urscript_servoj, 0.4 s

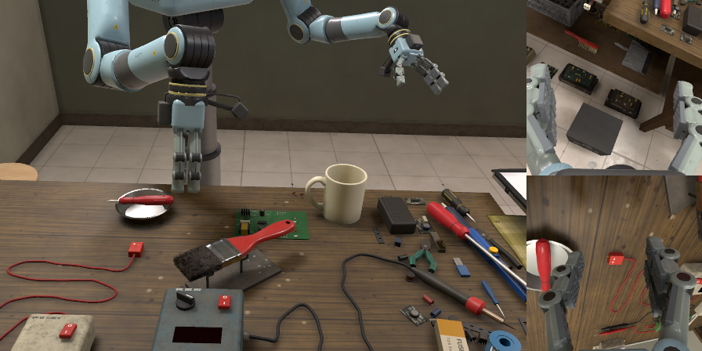R joints 25 22 90 7 -104 115, 523 -438 114, 17 -25 -95, 84 -46 28, 60. L joints 10 20 98 51 -54 -21, 590 255 142, 75 -44 -50, -40 -90 19, 104. Torso joints 638. Camera 1140 -874 567, -60 62 -50, 71 71 3
servoj([0.4412, 0.3792, 1.5667, 0.1144, -1.8175, 1.9997]) # right
rq_move(109) # right
servoj([0.1776, 0.3540, 1.7052, 0.8855, -0.9421, -0.3587]) # left
rq_move(0) # left
set_torso([0.638])

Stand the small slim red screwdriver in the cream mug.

servoj([0.1899, 0.4033, 1.8513, 0.1067, -1.9332, 2.3338]) # right
servoj([0.1783, 0.3526, 1.7044, 0.8826, -0.9421, -0.3580]) # left
